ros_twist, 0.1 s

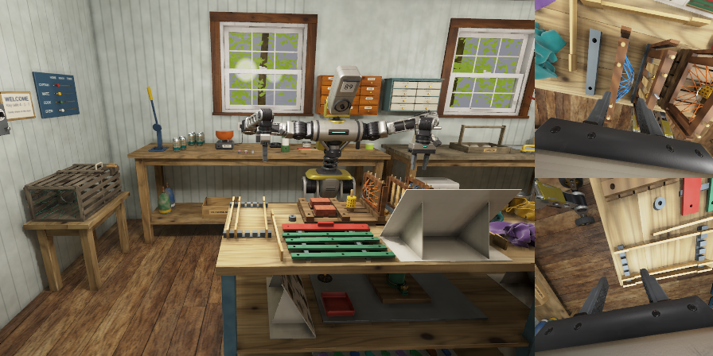R 358 -429 1092, 0 0 -100, 100 2 0, 56. L 436 316 1064, 0 -1 -100, 1 -100 1, 44. Base. Camera 1784 -455 1403, -96 3 -28, 2 100 1

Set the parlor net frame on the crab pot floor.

right_twist: {linear: {x: 0.000, y: 0.000, z: 0.000}, angular: {x: 0.00, y: 0.00, z: 0.00}}
right_gripper: {position: 0.056}
left_twist: {linear: {x: -0.001, y: 0.037, z: -0.074}, angular: {x: 0.00, y: 0.00, z: 0.00}}
left_gripper: {position: 0.044}
cmd_vel: {linear: {x: 0.000, y: 0.000}, angular: {z: 0.00}}
